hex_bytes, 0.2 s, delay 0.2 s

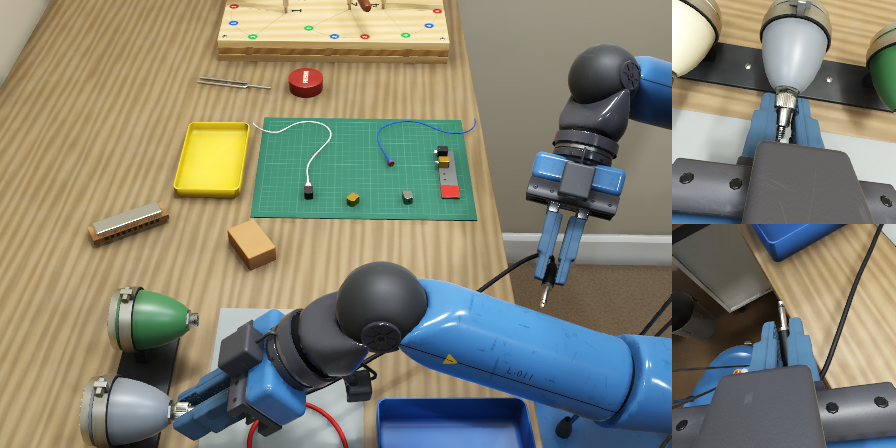R 237 626 568, -28 64 -71, -93 0 36, 11. L -131 638 397, -76 64 -5, 0 7 100, 18. Base. Camera 709, 0 70 72, 100 0 0

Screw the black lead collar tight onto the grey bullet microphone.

800800800800800800FFF7FF7F9802B2A7FFBBDEA5800800800
